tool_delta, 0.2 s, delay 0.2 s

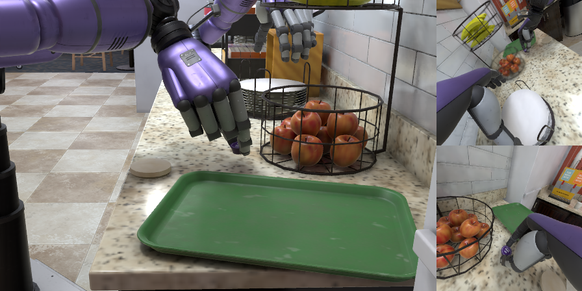R 44 322 1004, 35 93 14, 36 0 -93, 16, tips 26 53 218, 27 114 219, 12 77 119, -18 72 106, -37 70 96. L 168 206 1508, 1 100 -2, -29 2 96, 168, tips 25 43 201, 37 -206 201, 7 -207 202, -22 -208 196, -49 -203 164. Camera 382, 0 32 95, 100 -1 0

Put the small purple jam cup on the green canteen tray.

R477540481504497486485t500505499i500496499m500500500r500501500l501500500 L500500500t501500500i500500500m500500500r500500500l500499499
